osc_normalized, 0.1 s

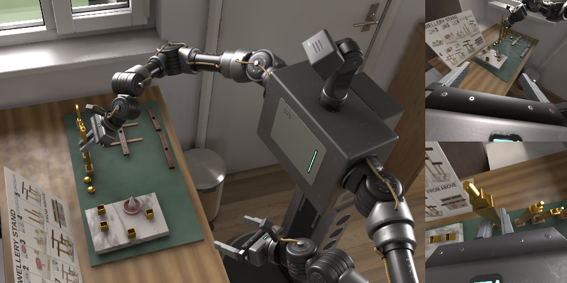R 618 -452 163, 69 -15 -70, -20 -98 1, 17. L 416 140 357, 33 -83 -46, -94 -30 -13, 110. Base. Camera 886 645 1503, -38 -53 -76, -87 49 9

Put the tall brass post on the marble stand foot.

[0.001, -0.001, 0.017, 0.000, 0.000, 0.000, 1.00, 0.000, 0.000, 0.000, 0.000, 0.000, 0.000, -1.00, 0.000, 0.000, 0.000]
